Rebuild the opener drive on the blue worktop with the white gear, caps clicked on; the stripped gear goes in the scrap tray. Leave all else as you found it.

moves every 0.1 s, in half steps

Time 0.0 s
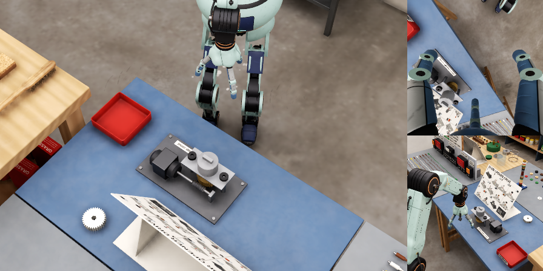C557 R511871552500600501599500484142t500418647i571541647m429541647e521753618

hold
B503501497
B511503490
B522507480
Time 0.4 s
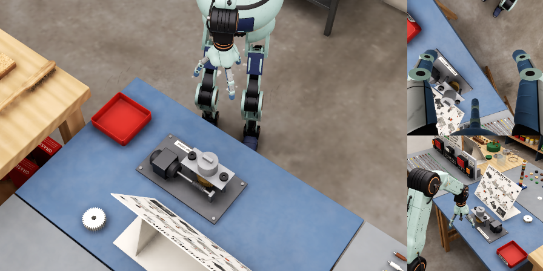C557 R510871551500600501599500483142t500418647i571541647m429541647e520753616

B533510471
B542512462
B550514455
B557516448
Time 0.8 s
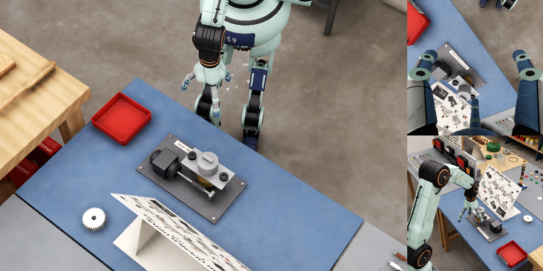C557 R499871532500600501596500471142t500418647i571541647m429541647e518753599

B561516445
B564517442
B565517442
B563517444
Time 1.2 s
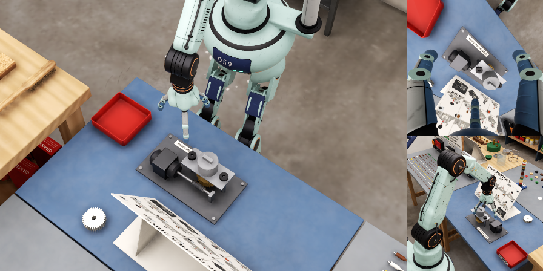C557 R479871510500600501589500455142t500418647i571541647m429541647e509753573

B559516446
B553514452
B545512459
B537511466
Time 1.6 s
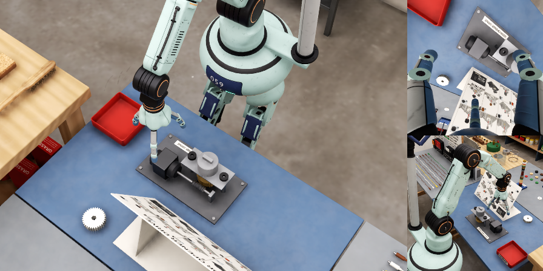C557 R461871495500600501582500443142t500418647i571541647m429541647e499753552

B528508474
B517505484
hold
hold
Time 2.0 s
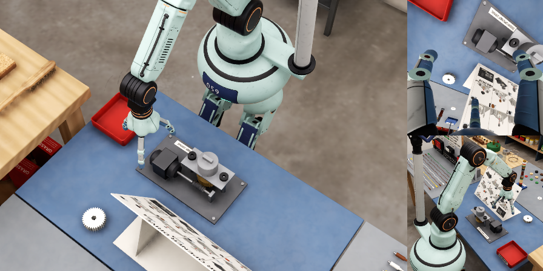C557 R455871492500600501580500440142t500418647i571541647m429541647e494753545

hold
hold
hold
hold
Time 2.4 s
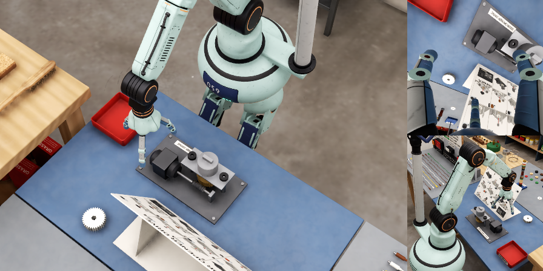C557 R455871492500600501580500440142t500418647i571541647m429541647e495753546

hold
R504500501500504500500t500501500i499500500m501500500
R520504498500520500500t500512500i490494500m510494500
R542506495498542499500
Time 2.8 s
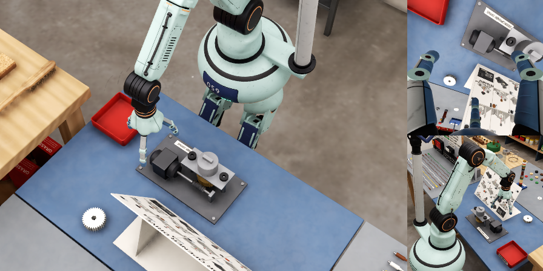C557 R458872492500600501573500432135t500425647i565538647m435538647e495753546

R566510493497566501500t500511500i491495500m509495500
R582512494498584499500t500507499i491495499m509495499
R591514493499592497500t500506500i491495500m509495500
R592514491501594498500t500505500i491495500m509495500
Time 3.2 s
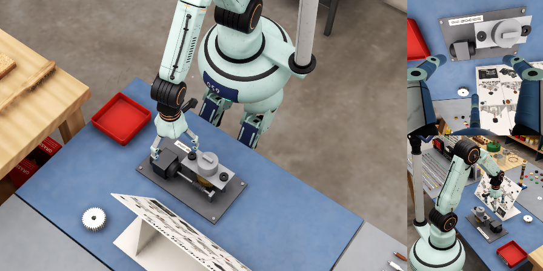C557 R476874490500600500519500402111t500435647i554531647m446531647e501751546

R594516491501596498500t500506500i490494500m510494500
R593516493499596497500t500507500i490494500m510494500
R585522493499588497500t500508500i491495500m509495500
R574532493499578497500t500508500i496498500m504498500
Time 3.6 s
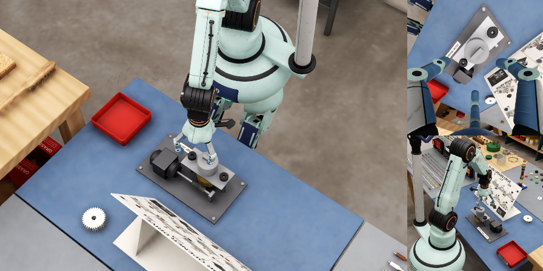C557 R495879488499600500453500412089t500443647i544525647m456525647e507751544

R547548497499550497500t500508500i497498500m503498500
R522562499499522497500t500508500
R506564500501508498500t500505500i487492498m513492498
R500556500t500503500i499500500m501500500
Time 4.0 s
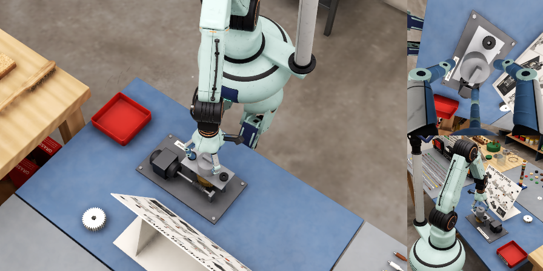C557 R500892488500600501439500421074t500451647i537521646m463521646e507755536

R498542499i501501500m499501500
R500530500t500506500i496498501m504498501
R500516500t500512500i490494500m510494500
R500506500t500512500
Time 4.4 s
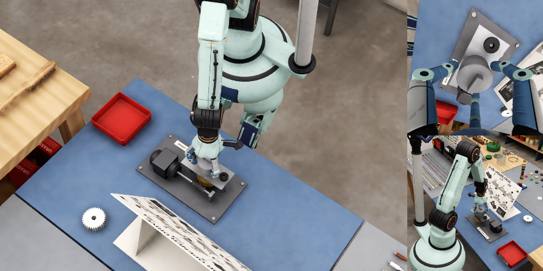C557 R499897488500600500439500421063t500459647i533519647m466520647e506759530

Rt500511500i495497500m505497500
Rt500506498i492495497m509495497
Rt500521493i473485488m527484488
Rt500533485i459476475m542476475
R500500500t500538482i456474470m545474469
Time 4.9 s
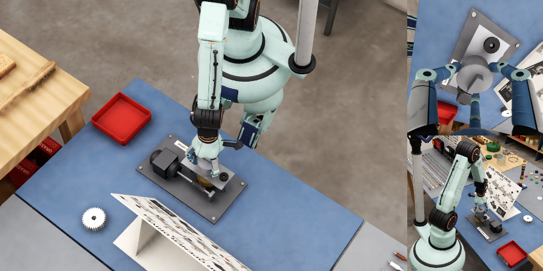C557 R499897488500600500439500421058t500462647i531518646m467519647e506759530

Rm545474470
Rt500536483i457475471
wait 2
R500492500
R500482500
R500468500
